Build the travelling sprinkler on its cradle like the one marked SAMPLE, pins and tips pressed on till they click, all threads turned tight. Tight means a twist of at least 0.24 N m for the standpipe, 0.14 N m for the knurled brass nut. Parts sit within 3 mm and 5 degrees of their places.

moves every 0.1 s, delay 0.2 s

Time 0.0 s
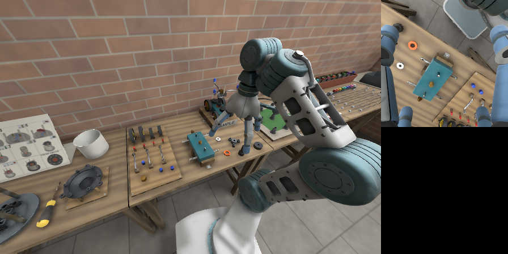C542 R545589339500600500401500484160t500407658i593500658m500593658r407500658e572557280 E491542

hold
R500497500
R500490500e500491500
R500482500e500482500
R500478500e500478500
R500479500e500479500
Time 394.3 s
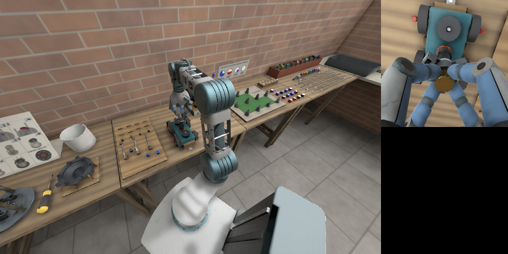C547 R487629396500600500403500525020t500480657i520500657m500520657r480500657e519557331 E446546

R500499500500558500500
R500499500500558500500e500500500
R500499499500558500500
R500499499500558500500
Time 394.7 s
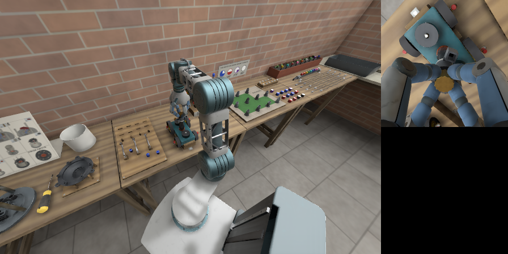C547 R487629396500600500455500590020t500480657i520500657m500520657r480500657e518556331 E446546

R500499500500559500500
R500499499500559500500
R500499499500558500500
R500499499500558500500e501500500
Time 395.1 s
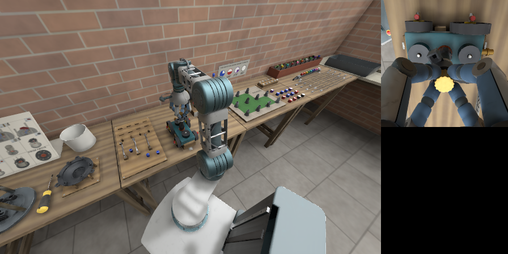C547 R487629396500600500539500592020t500480657i520500657m500520657r480500657e517556331 E446546

R500499499500558500500
R500499499500558501500
R500499499500558500500
R500499499500558500500
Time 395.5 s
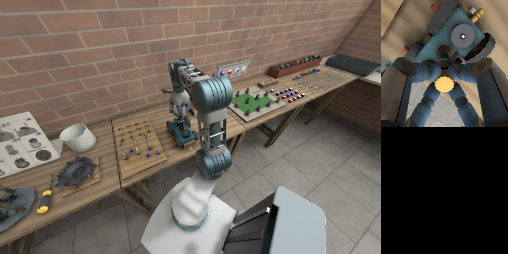C547 R487629396500600500595500531020t500480657i520500657m500520657r480500657e517555331 E446546

R500499499500558500500
R500499499500554500500
R500499499500535499500
hold
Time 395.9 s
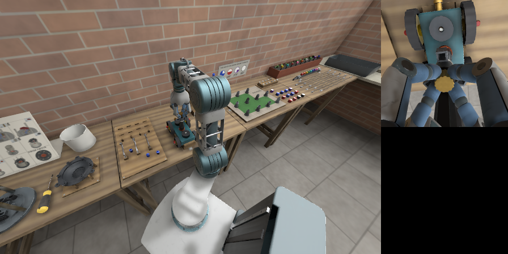C547 R487629396500600500585500448020t500480657i520500657m500520657r480500657e515554330 E446546

R500499500500502500500
hold
hold
Rt500514493i479499489m500479488r522499488
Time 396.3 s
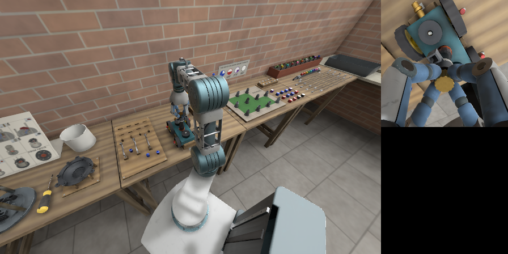C547 R487629396500600500565500424020t500480657i520500657m500520657r480500657e514554330 E446546

Rt500505498i493500497m500493497r508500497
R500499499500499500500t500499500i501500500m500501500r499500500
R500499499500495500500t500497500i503500500m500503500r497500500
R500499500500475500500t500495500i505500500m500505500r495500500e505502501
R500500500500454500500t500494500i506500500m500506500r493500500
R500500500500444500500i506500500r495500500
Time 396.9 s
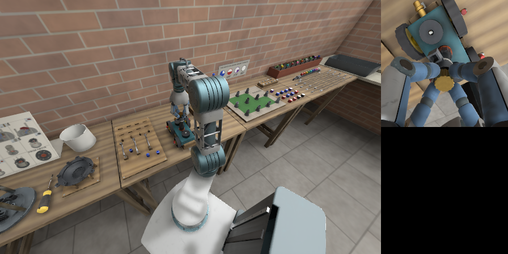C547 R487629396500600500571500430026t500477657i523500657m500522657r478500658e515554330 E446546

R499500500500442500500t500498500i503500500
R500500500500442500500
R501500500500442500500
R500500500500441500500
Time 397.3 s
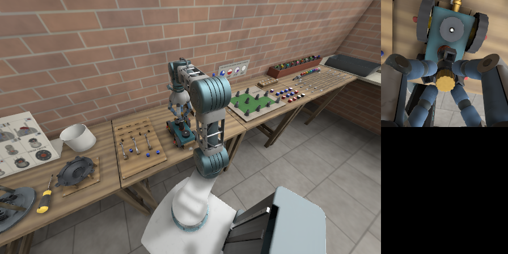C547 R487628396500600500600500503036t500472657i528500657m500527657r472500658e516555330 E446546

R499500500500441500500e505502502
R500500500500442501500
R501500500500442501500
R500500500500442500500
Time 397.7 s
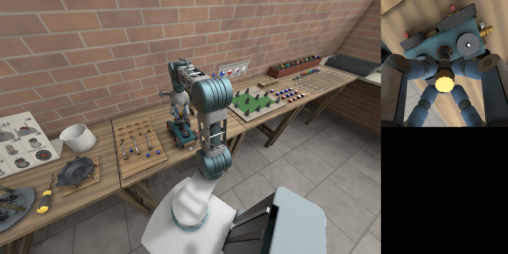C547 R487629396500600500562500578036t500472657i528500657m500528657r472500658e517555331 E446546

R499500500500441499500
R500500500500442500500
R501500500500442500500
R500500500500442500500
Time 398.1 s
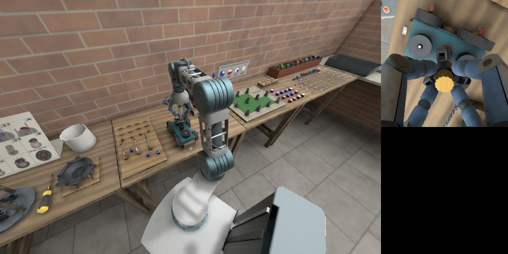C547 R487629396500600500481500598036t500472657i528500657m500528657r472500658e518556331 E446546

R499499500500442500500e503504502
R499500500500441500500
R501500499500441500500
R500500500500442500500
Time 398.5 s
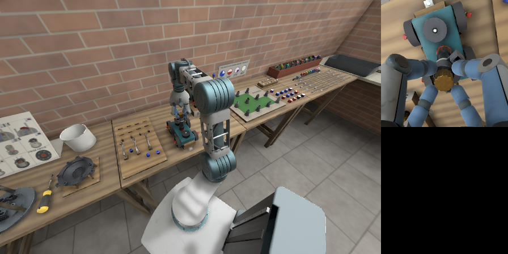C547 R487629396500600500413500550036t500472657i528500657m500528657r472500658e519557331 E446546

R500500500500442500500
R500500500500442500500
R500500500501442500500
R500500500501442500500
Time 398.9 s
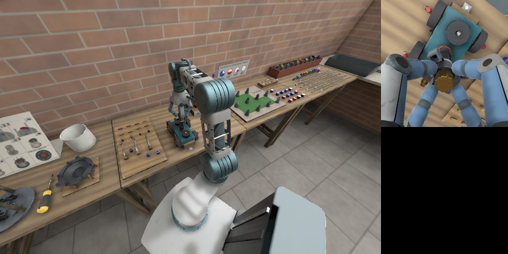C547 R487629396500600499406500466036t500472657i528500657m500528657r472500658e519557332 E446546

R500500500500441500500
R500500500500441500500e502504501
R499500500500446500500
R500499499500466500500
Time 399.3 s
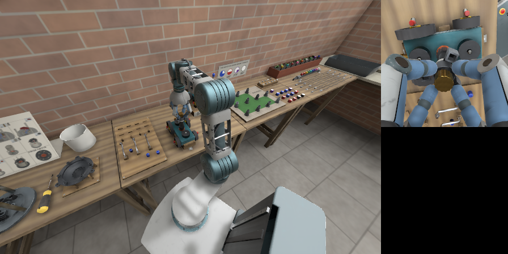C547 R487629396500600500465500406036t500472657i528500657m500528657r472500658e519557332 E446546

R500500500500487500500
hold
hold
Rt500504500i495500500m500496500r505500500
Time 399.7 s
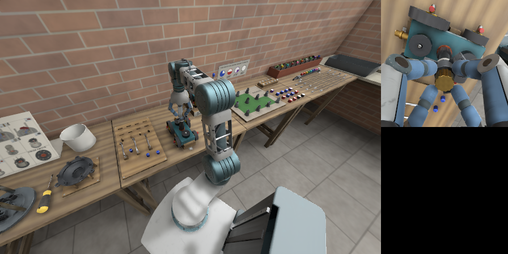C547 R487628396500600500506500400036t500472657i528500657m500528657r472500658e520558332 E446546

hold
R500500500500502500500t500504500m500496500r505500500
R500499500500508500500t500504500i495500500m500496500r505500500
R499500500500527500500t500504500i495500500m500496500r505500500
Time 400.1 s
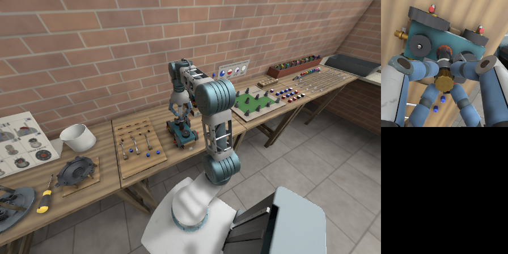C547 R487628396500600500505500400030t500476657i524500657m500525657r476500658e520558332 E446546

R500500500500546500500t500504500m500496500r501500500
R500500500500556500500t500499500i501500500m500498500
R500500500500558500500t500507496i489500494m500490495r512500494
R500500500500558500500t500514492i478500488m500479488r524500487e501501500
